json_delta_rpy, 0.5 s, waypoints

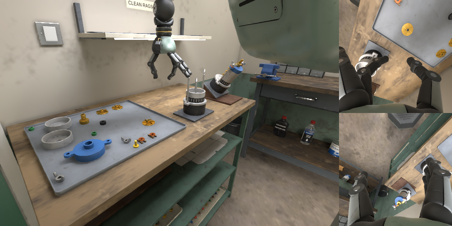R 448 -183 363, 0 0 -100, 0 100 0, 126, tips 0 -75 145, 23 74 147, 0 74 147, -23 74 147. L 543 229 205, 0 0 -100, 28 96 0, 41, tips 0 36 145, 23 -103 129, 0 -23 147, -23 -102 129. Base. Camera -153 219 343, 92 -2 -40, -2 -100 2

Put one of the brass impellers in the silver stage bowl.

{"right": {"position": {"x": 0.4, "y": -1.1, "z": -0.5}, "rotation": {"roll": -0.1, "pitch": 0.0, "yaw": 0.0}}, "left": {"position": {"x": -29.1, "y": 60.4, "z": -115.0}, "rotation": {"roll": 0.5, "pitch": -0.1, "yaw": 0.0}, "grip": 0.23, "thumb": {"thumb_x": 0.0, "thumb_y": -10.9, "thumb_z": 0.0}, "index": {"index_x": 0.0, "index_y": 1.0, "index_z": 0.5}, "middle": {"middle_x": 0.0, "middle_y": 2.1, "middle_z": 0.0}, "ring": {"ring_x": 0.0, "ring_y": 0.3, "ring_z": 0.3}}, "base": {"forward": 0.1, "left": -0.1, "turn_left": 0.0}}
